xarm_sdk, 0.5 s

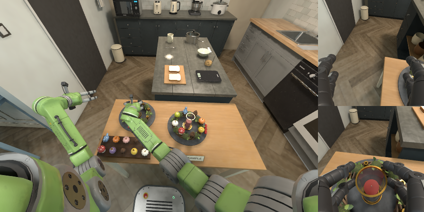R 638 206 959, 81 15 -57, 18 -98 0, 51, tips 18 -37 146, 18 30 146, -18 36 147, -18 -36 147. L 578 492 1089, 80 15 -58, 18 -98 0, 126, tips 18 74 147, 18 -74 147, -18 -74 147, -18 74 147. Base. Head 3 50. Camera 110 7 1591, 63 3 -77, 5 -100 0
right.set_servo_cartesian([638.2, 206.3, 959.4, 179.8, -55.3, 10.5])
right.set_gripper_position(344)
right.move_thumb(18.4, -37.0, 146.3)
right.move_index(18.4, 30.1, 145.9)
right.move_middle(-18.4, 36.5, 146.5)
right.move_ring(-18.4, -36.2, 146.5)
left.set_servo_cartesian([578.3, 491.7, 1088.8, 179.9, -54.8, 10.7])
left.set_gripper_position(850)
left.move_thumb(18.4, 74.0, 146.6)
left.move_index(18.4, -74.1, 146.5)
left.move_middle(-18.4, -74.1, 146.5)
left.move_ring(-18.4, 74.1, 146.5)
base.move(0.0, 0.0, 0.0)
head.move(2.9, 50.5)

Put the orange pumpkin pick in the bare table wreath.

right.set_servo_cartesian([638.5, 206.6, 970.2, 179.6, -55.7, 11.2])
right.set_gripper_position(473)
right.move_thumb(18.4, -43.2, 147.0)
right.move_index(18.4, 43.0, 146.9)
right.move_middle(-18.4, 43.9, 146.6)
right.move_ring(-18.4, -43.5, 146.6)
left.set_servo_cartesian([580.7, 493.0, 1096.4, 179.9, -54.8, 10.6])
